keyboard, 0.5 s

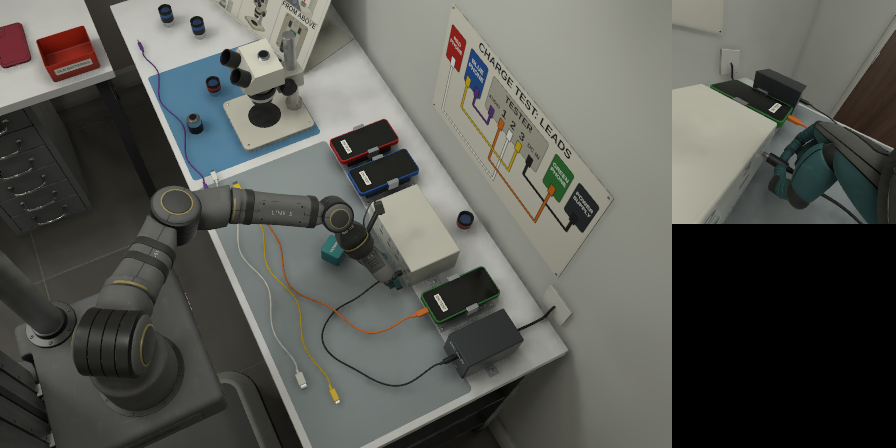R 127 1263 593, 39 91 16, 43 -3 -90, 0, tips 14 30 90, 15 47 92, 6 38 53. Base. Camera 1300, 0 87 50, 100 0 0

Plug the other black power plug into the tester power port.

> d3 r1 w2 x1
